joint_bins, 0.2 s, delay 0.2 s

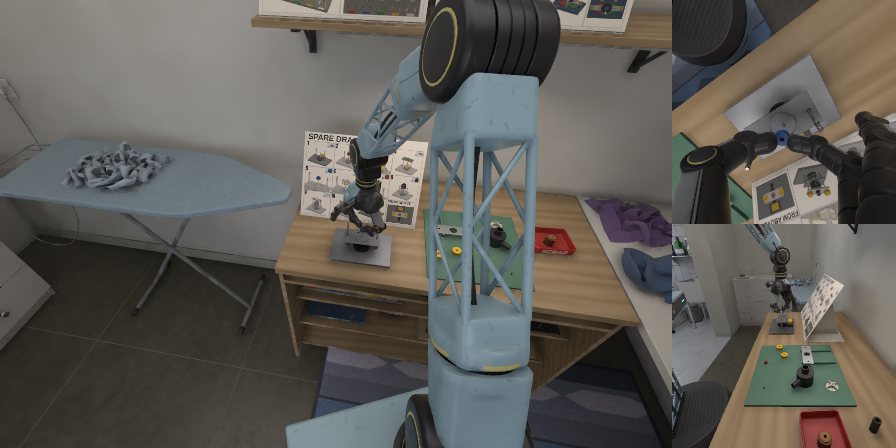R joints 15 34 12 108 -11 39 -28, 688 -68 901, 0 0 -100, 86 51 0, 11, tips 0 -20 159, 30 100 174, 0 14 160, -30 100 174. Torso joints 484. Camera 19 184 1638, 68 -17 -71, -24 -97 0

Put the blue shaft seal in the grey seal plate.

128 129 128 128 128 127 128 0 128 128 128 128 128 128 128 128 128 128 128 128 128
